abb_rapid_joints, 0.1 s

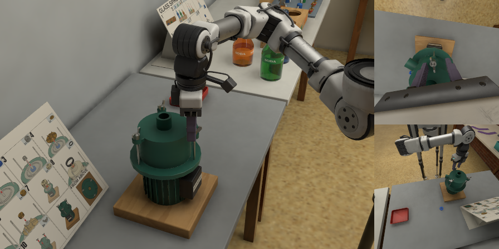R joints 40 105 -71 117 -67 99 -119, 607 150 267, 0 1 -100, -35 94 1, 44. Torso joints 592. Base. Camera 296 899 845, 33 -75 -57, -92 -39 -1
MoveAbsJ [39.9,105.0,-70.6,117.3,-67.3,99.3,-118.5], vmax, fine, tool0;
g_MoveTo 43.7;
Set_torso [592.0];
Set_base [0.0,0.0,0.0];

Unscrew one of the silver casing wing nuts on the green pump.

MoveAbsJ [36.7,105.4,-71.9,114.2,-68.1,99.2,-118.7], vmax, fine, tool0;
